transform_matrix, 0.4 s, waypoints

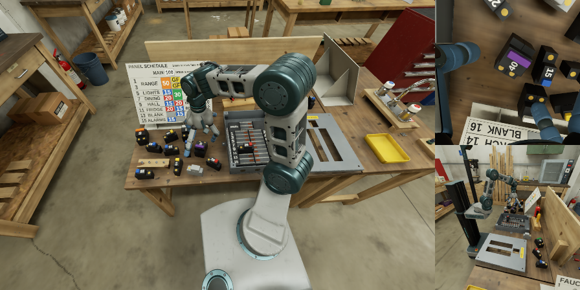R 471 147 156, -1 -1 -100, 58 81 -1, 92, tips 0 -53 158, 124 0 138, 0 58 158, -124 0 138. Base. Head -9 55. Camera 11 152 735, 56 -9 -82, -16 -99 0
matrix: -0.811 0.584 -0.008 0.471 0.584 0.811 -0.008 0.147 0.001 -0.011 -1.000 0.156; gripper: 0.092; thumb: 0.000 -0.053 0.158; index: 0.124 0.000 0.138; middle: 0.000 0.058 0.158; ring: -0.124 0.000 0.138
base: 0.000 0.000 0.000
head: -0.160 0.968

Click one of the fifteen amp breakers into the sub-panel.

matrix: -0.892 0.452 -0.001 0.497 0.452 0.892 0.002 0.278 0.002 0.001 -1.000 0.147; gripper: 0.058; thumb: 0.000 -0.038 0.158; middle: 0.000 0.039 0.158
